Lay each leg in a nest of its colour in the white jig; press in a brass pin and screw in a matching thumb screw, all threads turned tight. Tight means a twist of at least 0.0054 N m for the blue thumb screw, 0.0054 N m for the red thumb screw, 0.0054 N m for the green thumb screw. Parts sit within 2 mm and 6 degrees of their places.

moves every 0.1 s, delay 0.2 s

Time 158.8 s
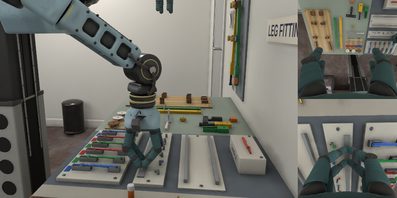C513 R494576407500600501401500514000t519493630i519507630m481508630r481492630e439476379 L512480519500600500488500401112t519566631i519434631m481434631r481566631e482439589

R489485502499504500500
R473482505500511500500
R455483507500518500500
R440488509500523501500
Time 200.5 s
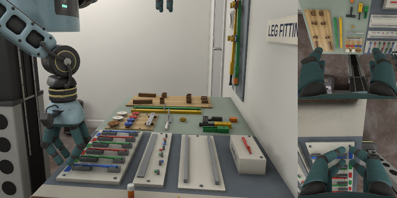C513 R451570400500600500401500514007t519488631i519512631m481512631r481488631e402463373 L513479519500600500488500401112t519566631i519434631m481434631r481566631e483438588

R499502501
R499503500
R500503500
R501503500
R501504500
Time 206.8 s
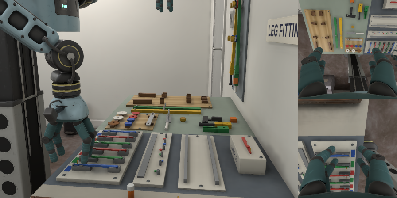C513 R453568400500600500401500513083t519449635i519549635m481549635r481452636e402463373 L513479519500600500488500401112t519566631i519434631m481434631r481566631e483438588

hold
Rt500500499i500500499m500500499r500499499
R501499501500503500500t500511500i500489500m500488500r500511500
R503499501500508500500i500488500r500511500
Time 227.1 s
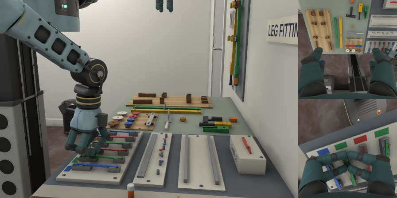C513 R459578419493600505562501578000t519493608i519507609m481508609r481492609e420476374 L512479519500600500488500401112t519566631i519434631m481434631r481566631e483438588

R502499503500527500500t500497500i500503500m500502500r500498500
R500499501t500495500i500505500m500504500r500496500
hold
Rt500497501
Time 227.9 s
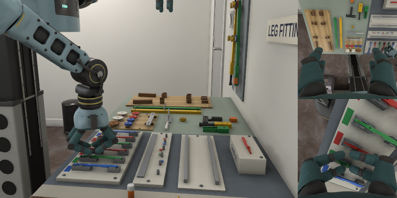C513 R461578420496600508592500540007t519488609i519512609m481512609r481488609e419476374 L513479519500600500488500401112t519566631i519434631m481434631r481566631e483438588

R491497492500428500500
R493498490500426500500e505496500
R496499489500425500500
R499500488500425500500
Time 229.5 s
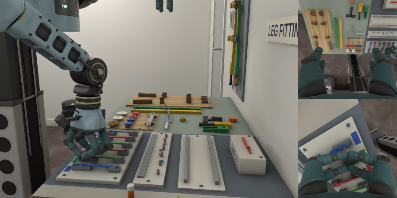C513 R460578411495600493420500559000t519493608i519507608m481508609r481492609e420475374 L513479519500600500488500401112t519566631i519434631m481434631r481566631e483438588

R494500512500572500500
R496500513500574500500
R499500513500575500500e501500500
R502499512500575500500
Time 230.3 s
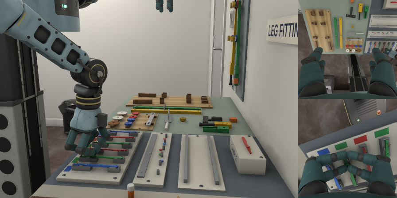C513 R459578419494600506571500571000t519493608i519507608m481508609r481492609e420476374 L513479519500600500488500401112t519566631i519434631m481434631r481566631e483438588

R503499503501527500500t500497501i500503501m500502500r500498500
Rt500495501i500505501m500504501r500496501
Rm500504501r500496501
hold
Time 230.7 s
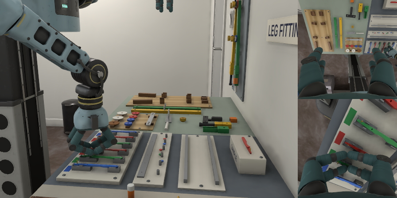C513 R461578420496600509594501534003t519490609i519509609m481509609r481491609e419476374 L513479519500600500488500401112t519566631i519434631m481434631r481566631e483438588

R498500500500496499500
R495499499499476499500
R492497497499452499500
R491497494500435500500
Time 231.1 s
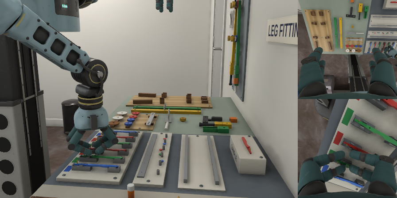C513 R460578420496600508592500540008t519488609i519512609m481512609r481488609e419476374 L513479519500600500488500401112t519566631i519434631m481434631r481566631e483438588

R492497491500428500500
R494498490500426500500e504497500
R496499489500425500500e505497500
R499500489499425500500e506498500
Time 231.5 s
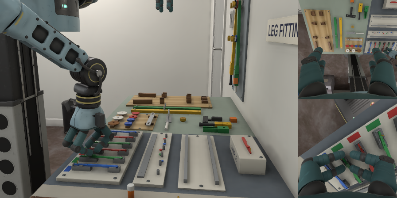C513 R458578418493600504546500589008t519488609i519512609m481512609r481488609e419475374 L512479519500600500488500401112t519566631i519434631m481434631r481566631e483438588

R501501488499425500500
R503501489499425500500
R505502491500429500500
R504501495500449500500
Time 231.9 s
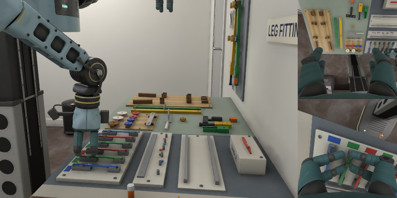C513 R458578413493600496451500587008t519488609i519512609m481512609r481488609e420474374 L513479519500600500488500401112t519566631i519434631m481434631r481566631e483438588

hold
R501499500499490500500
hold
hold
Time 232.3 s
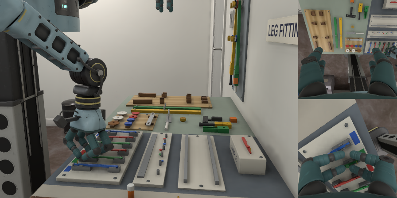C513 R460578411495600493418500557008t519488609i519512609m481512609r481488609e420475374 L513479519500600500488500401112t519566631i519434631m481434631r481566631e483438588

hold
R499500500t500505500i500495500m500495500r500505500
hold
Rt500505500i500495500m500495500r500505500
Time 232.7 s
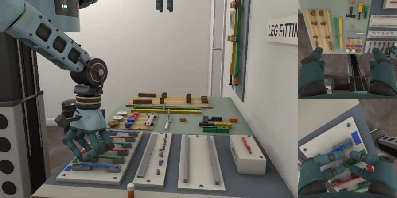C513 R460578411495600493418500557006t519489609i519512609m481511609r481489609e420475374 L513479519500600500488500401112t519566631i519434631m481434631r481566631e483438588

R499499501500504500500t500505500i500495500m500495500r500505500
R496499504500525500500t500502499i500498498m500497498r500503498
R494500507500548500500i500498498
R493501510500565500500m500497497r500503497
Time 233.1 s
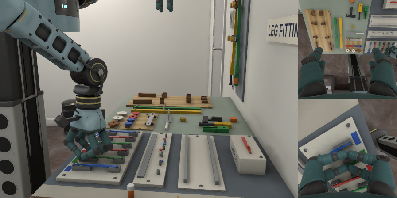C513 R459578412494600493422500563000t519494610i519507610m481508610r481492610e420475374 L512479519500600500488500401112t519566631i519434631m481434631r481566631e483438588

R494500511500572500500
R497500512500574500500
R500500513500575500500e501500500
R502500513500575500500
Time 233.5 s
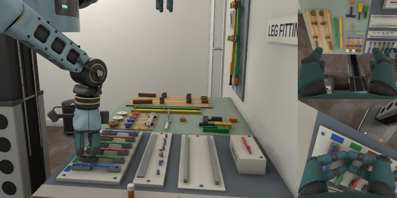C513 R458578415491600500501500600000t519494609i519507609m481508609r481492609e419476374 L512479519500600500488500401112t519566631i519434631m481434631r481566631e483438588

R505500512500575500500
R507500510500575500500
R508500508501571500500
R506500505501551500500t500499499i500500499m500499498r500501498
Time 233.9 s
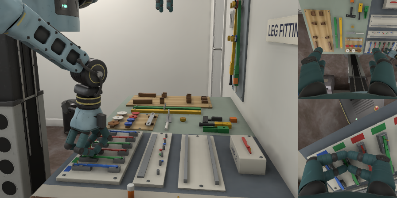C513 R459578419494600506571500571000t519494609i519507609m481508609r481492609e420476374 L512479519500600500488500401112t519566631i519434631m481434631r481566631e483438588

Rt500496500i500503500m500502499r500498499
R500500501500510500500t500495500i500505500m500504500r500496500
hold
hold
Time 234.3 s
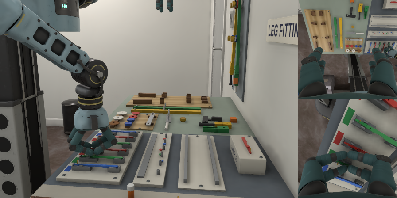C513 R461579420497600508594500533002t519490609i519509609m481509608r481491609e419476374 L513479519500600500488500401112t519566631i519434631m481434631r481566631e483438588

R498499501500496500500
R496498499500475500500
R493497496500452500500
R491497493500435500500
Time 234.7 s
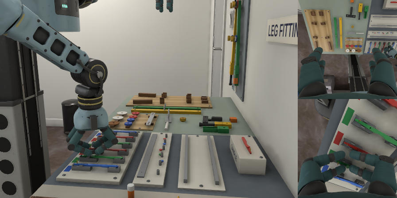C513 R460578420496600508588500547007t519488609i519512609m481512609r481488609e419476374 L513479519500600500488500401112t519566631i519434631m481434631r481566631e483438588

R491497492500428500500
R493498490500426500500e504495499
R496499489500425500500
R499500488500425500500
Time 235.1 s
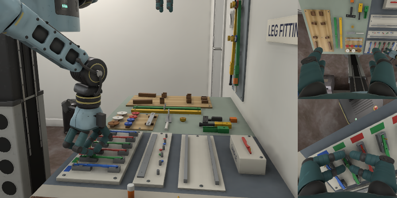C513 R458578417492600503536500593007t519488609i519512609m481512609r481488609e419475374 L512479519500600500488500401112t519566631i519434631m481434631r481566631e483438588

R501501489500425500500
R504501490499425500500
R506501491499429500500t500505500i500495500m500495500r500505500
R504501494499449500500
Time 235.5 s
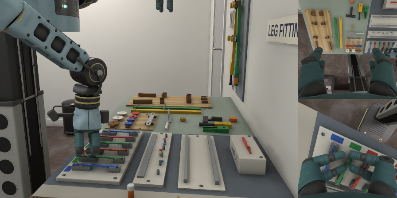C513 R458578413492600496451499587007t519488609i519512609m481512609r481488609e420475374 L513479519500600500488500401112t519566631i519434631m481434631r481566631e483438588

R502501497500473500500m500495500r500505500
R500500500t500504500i500495500m500495500r500505500
Rt500501499i500499499m500498498r500502498
Ri500499499
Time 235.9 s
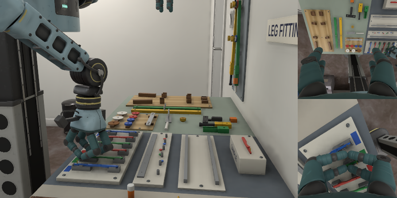C513 R460578411495600493418500557000t519493609i519507609m481508610r481492610e420475374 L512479519500600500488500401112t519566631i519434631m481434631r481566631e483438588

R498501501500504500500i500499498m500498497r500503497
R496500504500524500500
R494500507500548500500
R493499510500565500500
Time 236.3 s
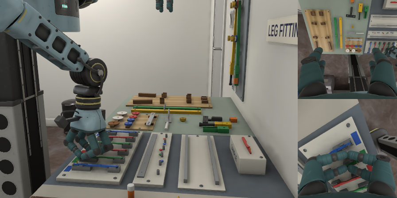C513 R459578411494600494422500563000t519493608i519507608m481508609r481492609e420475374 L513479519500600500488500401112t519566631i519434631m481434631r481566631e483438588

R495499512500572500500
R497499513500574500500
R499500513500575500500e503501501
R502500512500575500500
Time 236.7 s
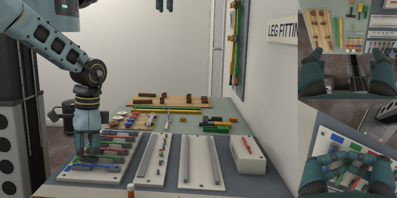C513 R458578416492600500501500600000t519493608i519507608m481508609r481492609e419476374 L512479519500600500488500401112t519566631i519434631m481434631r481566631e483438588

R504500511500575500500
R507500510500575500500
R508499508501571500500
R506499505501551500500t500499500i500501500m500499499r500501499
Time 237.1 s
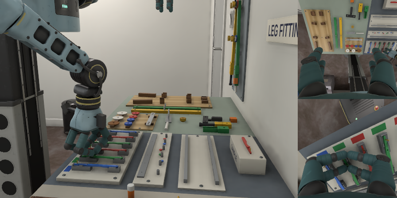C513 R459579419494600506571500571000t519493608i519507608m481508609r481492609e420476374 L513479519500600500488500401112t519566631i519434631m481434631r481566631e483438588

Rt500497501i500503501m500502500r500498500
Rt500495501i500505501m500504500r500496500
hold
R499500501r500497500
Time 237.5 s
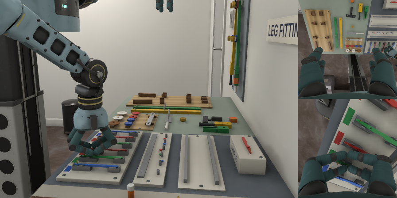C513 R461578420497600508594500534002t519491609i519509609m481510609r481491609e419476374 L513479519500600500488500401112t519566631i519434631m481434631r481566631e483438588

R499500501500496500500
R496499499500476500500
R493497496500452500500
R491496494500435500500
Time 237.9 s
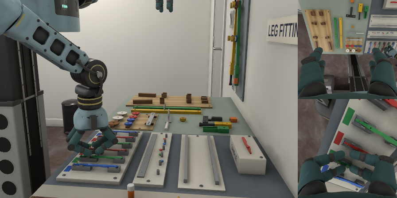C513 R460578420496600508588500547008t519488609i519512609m481512609r481488609e419476374 L513479519500600500488500401112t519566631i519434631m481434631r481566631e483438588

R491497492500428500500
R493498490500426500500
R496499489499425500500e504498500
R499500488499425500500e506497500
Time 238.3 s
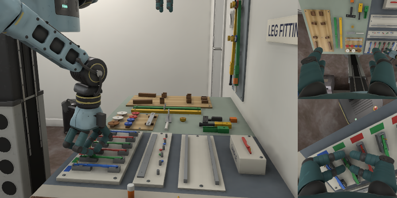C513 R458578417491600503525500597008t519488609i519512609m481512609r481488609e419475374 L512479519500600500488500401112t519566631i519434631m481434631r481566631e483438588

R501501489500425500500
R504502489500425500500
R505502491500429500500
R504501494499450500500
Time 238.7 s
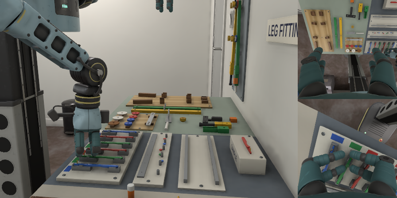C513 R458578413492600496451499587008t519488609i519512609m481512609r481488609e420475374 L513479519500600500488500401112t519566631i519434631m481434631r481566631e483438588

R502500498499473500500
R500500500
hold
hold
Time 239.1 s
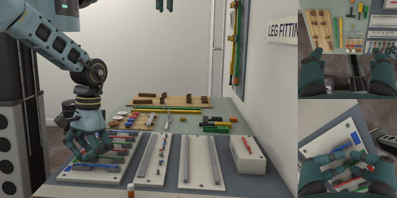C513 R460578411495600493418500557008t519488609i519512609m481512609r481488609e420475374 L513479519500600500488500401112t519566631i519434631m481434631r481566631e483438588

hold
Rt500505500i500495500m500495500r500505500
R499499501
R499499501501500500500t500505500i500495500m500495500r500505500
R499499501501504500500t500504500i500495500m500495500r500505500
R497499504500524500500t500502499i500498499m500498499r500502499
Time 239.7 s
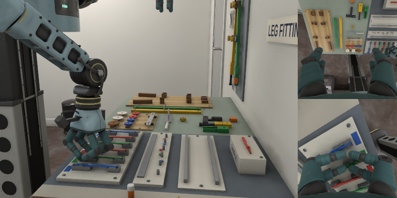C513 R460578411495600493418500557000t519493609i519508609m481508609r481492609e420475374 L513479519500600500488500401112t519566631i519434631m481434631r481566631e483438588

R494499507500548500500i500498498m500498498r500502498
R494500510500565500500t500501498
R495500511500572500500
R497500512500574500500
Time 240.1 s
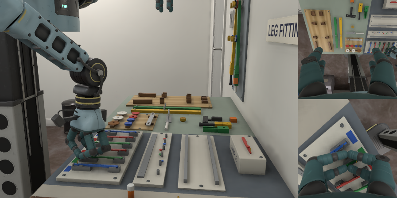C513 R458578413493600496450500586000t519494609i519507609m481508609r481492609e420475374 L513479519500600500488500401112t519566631i519434631m481434631r481566631e483438588

R499499513500575500500
R502499513500575500500e501500500
R504499512500575500500
R507500510500575500500
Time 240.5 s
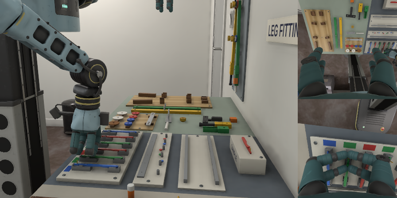C513 R458578417492600502523500597000t519494609i519507609m481508609r481492609e419476374 L512479519500600500488500401112t519566631i519434631m481434631r481566631e483438588

R508500508501571500500
R506499505501551500500t500499500i500500499m500499499r500501499
Rt500496500i500503500m500502499r500498499
Rt500495500i500505500m500504500r500496500
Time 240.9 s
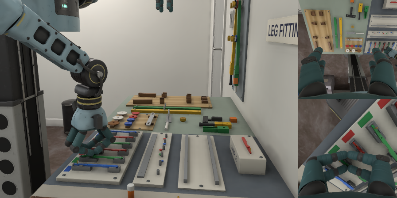C513 R461578420496600508591500541000t519494609i519507609m481508609r481492609e419476374 L513479519500600500488500401112t519566631i519434631m481434631r481566631e483438588

Rr500495500
R499500501
R499500501500496500500r500498500
R496499499500476500500t500499500
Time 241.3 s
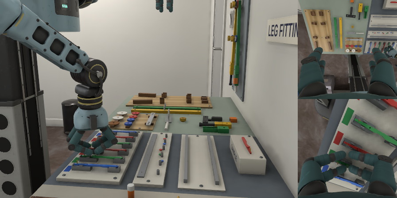C513 R461578420497600509594500533006t519489609i519511609m481511609r481489609e419476374 L513479519500600500488500401112t519566631i519434631m481434631r481566631e483438588

R492497496500452500500
R491497493500435500500
R491497492500428499500
R494498490500426499500
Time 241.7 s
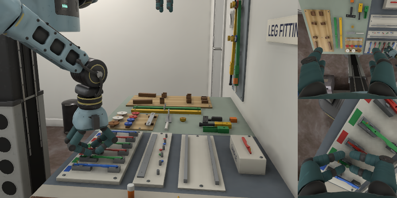C513 R459578419494600507571500570008t519488609i519512609m481512609r481488609e419476374 L513479519500600500488500401112t519566631i519434631m481434631r481566631e483438588

R496499489499425500500e505498500
R499500489499425500500e506498500
R501501489499425500500e506498500
R504501490500425500500
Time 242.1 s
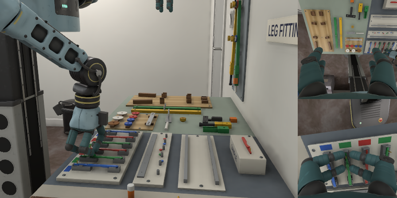C513 R458578416491600501503499600008t519488609i519512609m481512609r481488609e419475374 L512479519500600500488500401112t519566631i519434631m481434631r481566631e483438588

R505502491500429500500t500505500i500495500m500495500r500505500
R505501494500450500500
R502500497499473500500m500495500r500505500
Rt500505500i500495500m500495500r500505500
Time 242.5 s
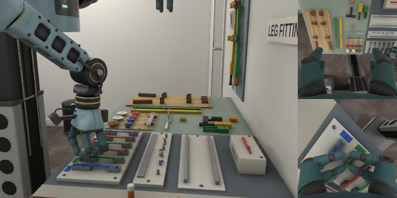C513 R459578412494600494427499568004t519490609i519510609m481510609r481489609e420475374 L513479519500600500488500401112t519566631i519434631m481434631r481566631e483438588

Rt500501500i500499499m500498499r500501499
R499500501t500501499i500498499m500498498r500502498
R498500501500504500500i500499498
R496500504500525500500t500500499
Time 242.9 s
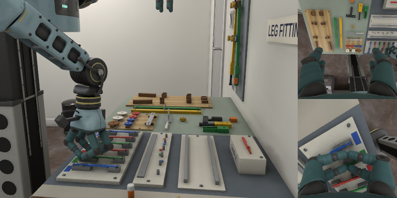C513 R460578411495600493418500557000t519493609i519507609m481507610r481492610e420475374 L512479519500600500488500401112t519566631i519434631m481434631r481566631e483438588

R494500507500548500500
R493500510500565500500
R495500511500572500500
R497500512500574500500
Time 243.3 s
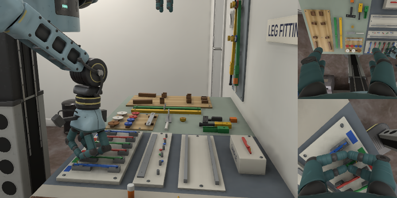C513 R458578413493600495441500581000t519493608i519507608m481508609r481492609e420475374 L513479519500600500488500401112t519566631i519434631m481434631r481566631e483438588

R499500513500575500500
R502499513500575500500e501500500
R504499512501575500500
R507499510501575500500
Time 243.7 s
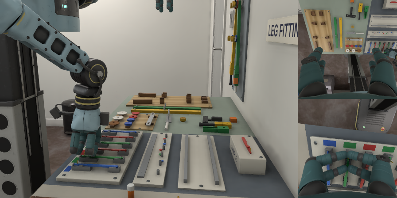C513 R458578417492600503534500594000t519493608i519507608m481508609r481492609e419476374 L513479519500600500488500401112t519566631i519434631m481434631r481566631e483438588

R507500508500571500500
R506500505500550500500t500499500i500501500m500499499r500500499
R503500503500527500500t500497501i500503501m500502500r500498500
Rt500495501i500505501m500504500r500496500
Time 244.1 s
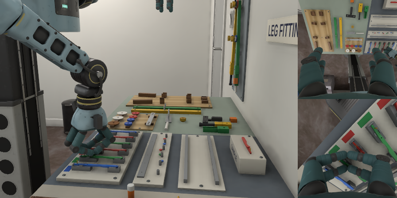C513 R460578420496600508588500547000t519493608i519507608m481508609r481492609e419476374 L513479519500600500488500401112t519566631i519434631m481434631r481566631e483438588

hold
hold
R498499500500496500500
R495498498500476500500
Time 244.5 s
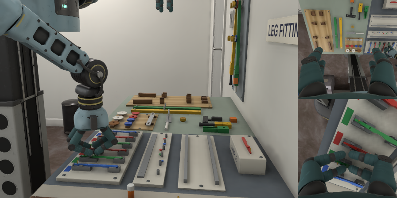C513 R461579420497600508594500533007t519488609i519511609m481511609r481489609e419476374 L513479519500600500488500401112t519566631i519434631m481434631r481566631e483438588

R492497496500452500500
R491497494500435500500
R492497492500428500500
R494498490500426500500
